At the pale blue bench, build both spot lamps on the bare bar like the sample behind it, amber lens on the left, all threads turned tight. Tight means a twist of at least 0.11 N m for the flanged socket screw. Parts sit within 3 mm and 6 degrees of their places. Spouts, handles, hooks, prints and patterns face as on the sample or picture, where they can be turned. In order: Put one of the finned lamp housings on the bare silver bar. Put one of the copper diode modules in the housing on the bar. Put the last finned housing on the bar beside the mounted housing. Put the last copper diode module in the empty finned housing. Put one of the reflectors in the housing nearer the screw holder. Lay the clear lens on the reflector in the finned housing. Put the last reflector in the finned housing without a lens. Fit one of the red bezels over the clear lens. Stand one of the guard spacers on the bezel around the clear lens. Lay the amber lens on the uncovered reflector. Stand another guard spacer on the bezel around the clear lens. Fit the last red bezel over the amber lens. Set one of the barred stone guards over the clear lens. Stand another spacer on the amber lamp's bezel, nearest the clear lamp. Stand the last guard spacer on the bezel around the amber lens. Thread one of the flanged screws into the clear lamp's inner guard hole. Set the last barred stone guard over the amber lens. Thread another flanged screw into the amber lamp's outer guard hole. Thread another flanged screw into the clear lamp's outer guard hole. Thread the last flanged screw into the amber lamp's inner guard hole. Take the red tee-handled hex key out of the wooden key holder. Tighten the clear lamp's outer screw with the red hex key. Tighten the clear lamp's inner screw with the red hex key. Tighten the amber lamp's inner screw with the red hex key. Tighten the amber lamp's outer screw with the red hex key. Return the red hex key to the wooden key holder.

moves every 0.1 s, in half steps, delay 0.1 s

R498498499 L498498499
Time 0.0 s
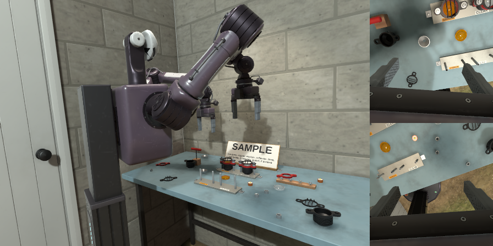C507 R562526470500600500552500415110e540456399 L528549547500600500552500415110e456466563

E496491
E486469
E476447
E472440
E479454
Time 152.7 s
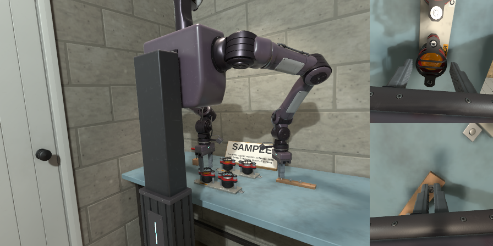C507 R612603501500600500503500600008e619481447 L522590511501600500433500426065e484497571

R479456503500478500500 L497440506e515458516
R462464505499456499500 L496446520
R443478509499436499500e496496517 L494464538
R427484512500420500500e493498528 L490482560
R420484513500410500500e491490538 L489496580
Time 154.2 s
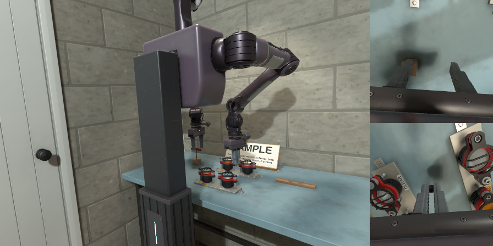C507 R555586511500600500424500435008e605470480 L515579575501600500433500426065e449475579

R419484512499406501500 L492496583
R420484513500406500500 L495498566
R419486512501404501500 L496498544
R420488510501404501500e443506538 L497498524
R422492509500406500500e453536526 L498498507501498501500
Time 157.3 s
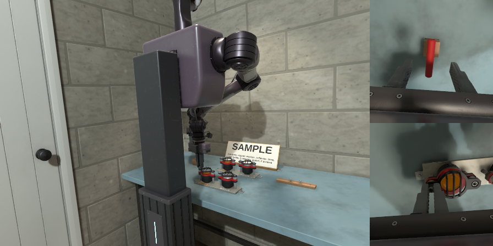C507 R515591518500600500574500433008e575483498 L514579592500600500433500426065e450474579

hold
R500500497500546500500
R500500497500592500500
R499500499500608500500
R499500499500610500500
R499500499500610500500
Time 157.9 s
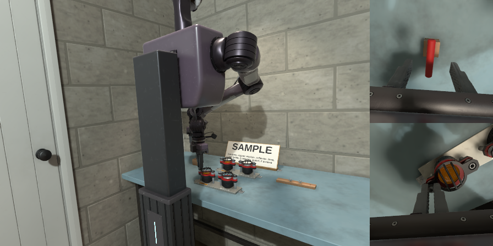C507 R515591518500600500518500402008e577491494 L514579592500600500433500426065e450474579

R500500500500610500500
R499500501501612499500
R499500501501612499500
R499500501501610501500e502520487
R500502503501610501500e503504497
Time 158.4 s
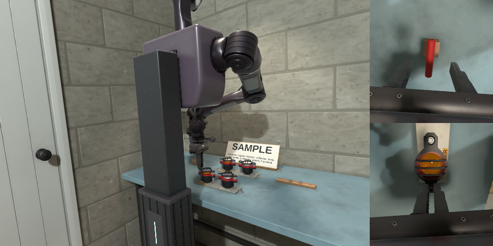C507 R515591517500600499424500435008e578499489 L513579592500600500433500426065e450474579

R500502503503612500500e500504497 Le504494502
R501502501501612499500e500500500
R501502501501612499500e500502500
R501502501501610499500e500502500
R501502501501610499500e501494501
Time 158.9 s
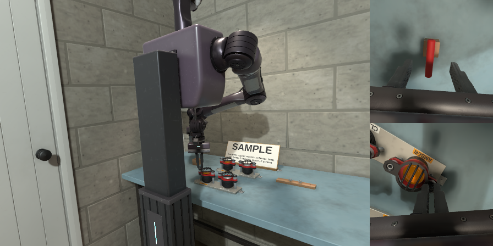C507 R514591517500600499405500533008e578500489 L513579592500600500433500426065e450473579

R501502501503612500500e500498500
R501502501501612499500e501502499 L500498497
R503502500501610499500e500500500
R503502500501610499500e501502499
R503502500500610500500e501500499
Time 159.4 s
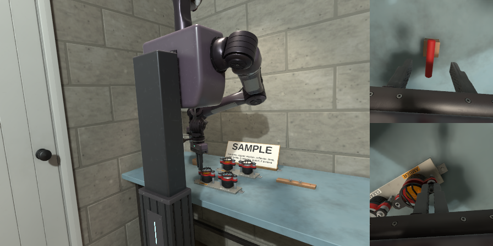C507 R514591517500600500480500598008e578500489 L514578592500600500433500425065e450473579

R503502500500612500500e501502499
R503502500501612499500e500502500
R503502500501610499500e500500500
R503502500501610499500e499498501
R503502500500612500500e499498501
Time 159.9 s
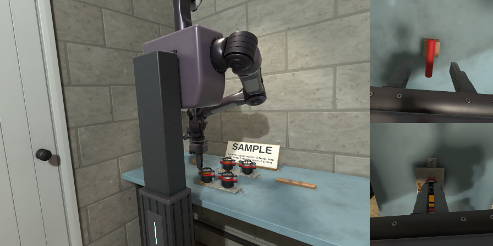C507 R514591518500600500575500566008e578500489 L514578592500600500433500425065e450473579

R501502499500610500500
R501502499500610500500e499526484
R501502499500604500500
R501502499501564499500
R501502499501524499500
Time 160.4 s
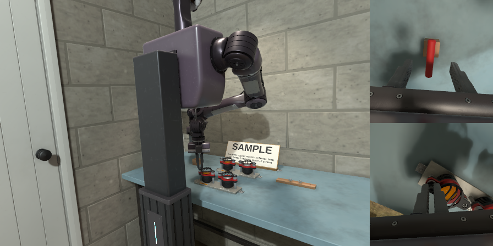C507 R515591518500600500597500475008e578505486 L514579592500600500433500426065e450473579

hold
hold
R501500499500494500512
R501498499500484500500
R501496499501448501500
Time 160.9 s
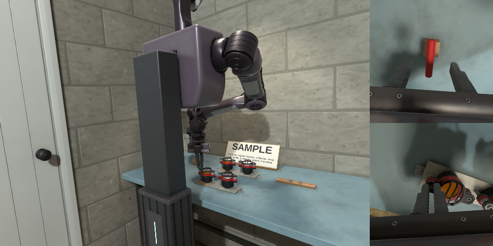C507 R515591518500600500597500474008e578505486 L514579592500600500433500425065e450473579

R501496499501410501500e503450530
R500498497500394500500e498436540
R500498497501392499500
R500498497500390500500
R500498497500390500500
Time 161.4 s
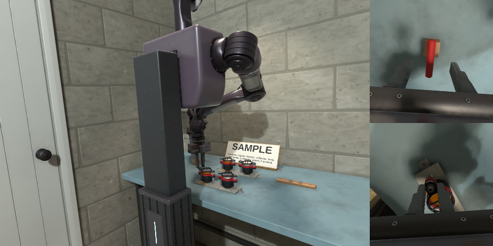C507 R515591518500600500582500557020e578493493 L514579592500600500433500426065e450473579

R500498497500392500500
R500498497500392500500e494484508 L500498497
R500498497500392500500e500500500
R500500497501392501500e501502499
R500500497500390500500e500498500
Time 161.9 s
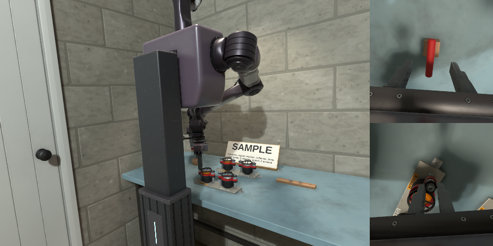C507 R515591518500600500494500600020e577489495 L514579592500600500433500426065e450473579

R500498497500390500500e499498501
R499498496500392500500e500506497
R500498497500392500500e500500500
R500500497500390500500e499498501
R501500499501390501500e501502499
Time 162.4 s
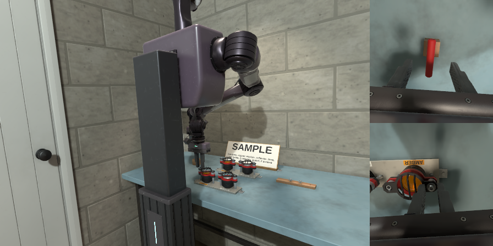C507 R515591518500600499411500545020e577489495 L514579592500600500433500426065e450473579

R499498499501392501500e499498501
R500498497500392500500e497496503
R500498497500390500500e500502500
R500500497500390500500e500508497
R500500497500392500500e499498501
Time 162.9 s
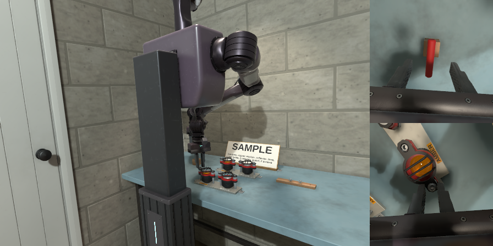C507 R515591518500600500416500446020e577489495 L514579592500600500433500426065e450473579

R500498497500392500500e499496501
R500498497500392500500e501502499
R500500497500392500500e501502499
R500500497500390500500e500500500
R500498497500390500500
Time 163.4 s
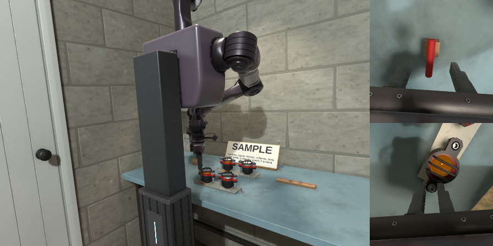C507 R515591518500600500503500400020e577489495 L514579592500600500433500426065e450473579

R500498497500390500500
R500498497500398500500
R500498497500438500500
R500500497500478500500
R500500497
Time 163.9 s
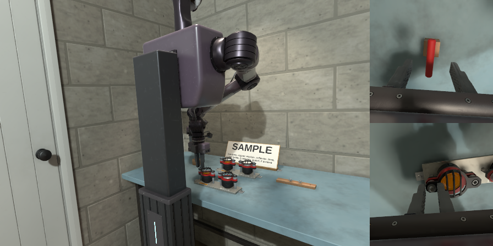C507 R515591518501600500574500433020e574482499 L513579592500600500433500426065e450473579

hold
R500498497500502500487
R500498497500506500500
R500498497500516500500
R500500497501552501500
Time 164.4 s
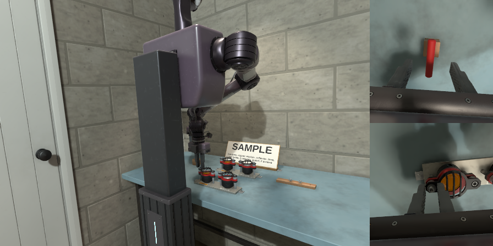C507 R515591518500600500572500431020e574482498 L514579592500600500433500426065e450473579

R500500497501588501500
R499500499501606501500e515546478
R499500499500610500500
R499500499500610500500
R499500501501610499500
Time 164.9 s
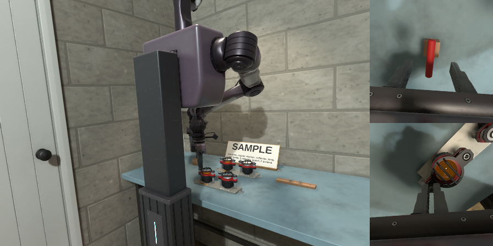C507 R515591518500600500504500400007e577491494 L514578592500600500433500426065e450473579

R499500501503610500500
R499500501503610500500
R499500501503610500500e502518490
R500500503503610500500e500502500
R500500503503610500500e501502499
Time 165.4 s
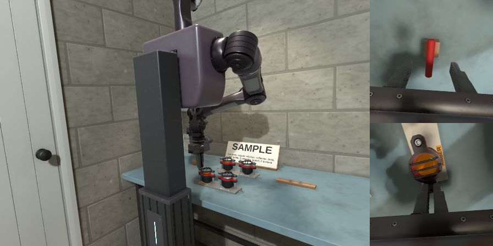C507 R515591517501600500411500455007e578499489 L514579592500600500433500426065e450473579

R500500503503610500500e500498500
R501500504503610500500e498492504
R503500503501610499500e499498501
R503500503501610499500e500498503
R503500503501610499500e500500500
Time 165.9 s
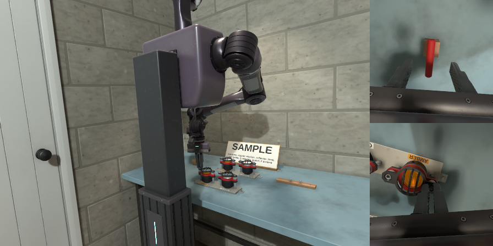C507 R514591517500600499411501546007e578499489 L514578592500600500433500426065e450473579

R504500502501610499500e501500499
R504500502503610497500e501498501
R504500502503610497500e500502500
R504500502501610499500e500498500
R506500500501610499500e501490504
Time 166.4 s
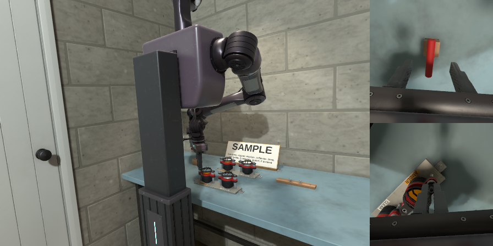C507 R514591518500600499505501600007e578500489 L513579592500600500433500426065e450473579

R504500499501610499500e501498501
R504500499501608499500e503498500
R504500499501608499500e500500500
R504500499501610499500e497500500
R503500497500602500500
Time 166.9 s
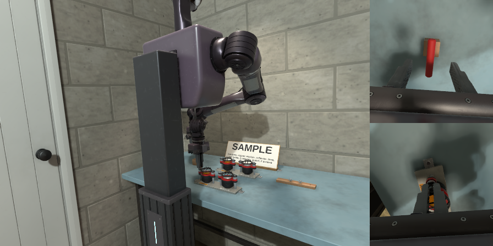C507 R514591518500600500583500555007e578499489 L514579592500600500433500426065e450473579

R503500497500564500500
hold
hold
hold
R503500497500500500515
hold
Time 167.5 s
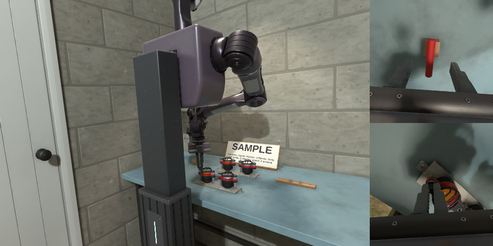C507 R514591518500600500600500509007e579502488 L513579592500600500433500426065e450473579

hold
hold
hold
hold
R497492497e497486511
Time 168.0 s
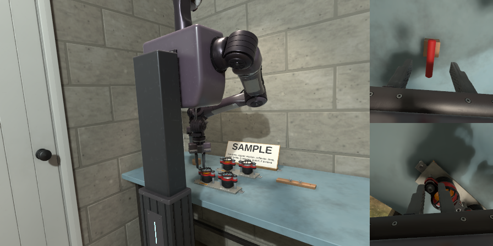C507 R515591518500600500600500509022e579502487 L514579592500600500433500426065e450473579

R497480497e499470520
R504468496501498499500e508458520
R517460492501494499500e518450516
R536464486500488500500e535454503
R560480480499480501500e553476479
